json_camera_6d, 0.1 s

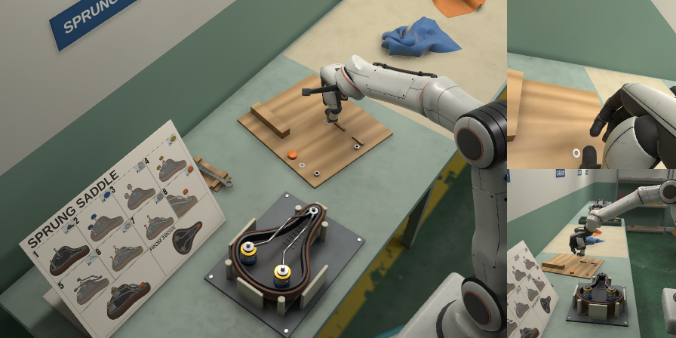R 206 -164 1684, 0 59 81, -7 -81 59, 7, tips 24 46 154, 25 87 157, 9 62 106, -14 57 94, -30 55 84. Base. Camera 1256, -1 -63 -77
{"arm": {"position": [0.206, -0.164, 1.684], "rotation": [-0.997, 0.059, -0.044, -0.074, -0.805, 0.588], "gripper": 0.007, "thumb": [0.024, 0.046, 0.154], "index": [0.025, 0.087, 0.157], "middle": [0.009, 0.062, 0.106], "ring": [-0.014, 0.057, 0.094], "little": [-0.030, 0.055, 0.084]}, "base": [0.000, 0.000, 0.000]}

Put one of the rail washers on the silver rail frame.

{"arm": {"position": [0.207, -0.149, 1.702], "rotation": [-0.997, 0.059, -0.044, -0.074, -0.806, 0.588], "gripper": 0.007, "thumb": [0.024, 0.046, 0.155], "index": [0.025, 0.087, 0.157], "middle": [0.009, 0.062, 0.106], "ring": [-0.014, 0.057, 0.095], "little": [-0.030, 0.055, 0.084]}, "base": [0.000, 0.000, 0.000]}
